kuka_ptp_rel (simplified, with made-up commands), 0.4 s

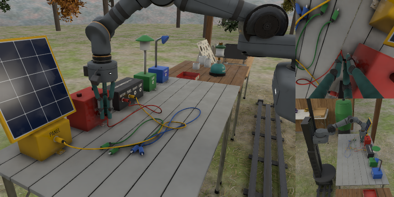R joints 7 -21 64 65 -16 60 24, 681 103 848, 1 1 -100, 43 90 1, 15. Torso joints 789. Base. Camera 217 681 1195, 42 -83 -36, -89 -45 0

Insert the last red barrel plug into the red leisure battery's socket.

PTP_REL {A1 -0.35, A2 0.39, A3 0.50, A4 -0.91, A5 -0.40, A6 0.72, A7 -0.15}
GRIP(27.2)
